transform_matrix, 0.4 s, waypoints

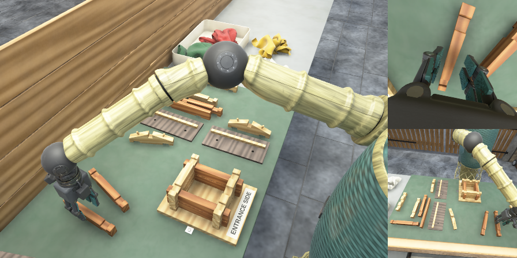R 796 314 70, 0 -1 -100, 8 -100 1, 46. Base. Camera 231 499 880, 42 -57 -70, -81 -59 -1
matrix: 0.997 0.083 -0.003 0.796 0.082 -0.997 -0.005 0.314 -0.003 0.005 -1.000 0.070; gripper: 0.046
base: 0.000 0.000 0.000

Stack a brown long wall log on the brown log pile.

matrix: 0.997 0.075 0.002 0.794 0.075 -0.997 0.000 0.315 0.002 0.001 -1.000 0.027
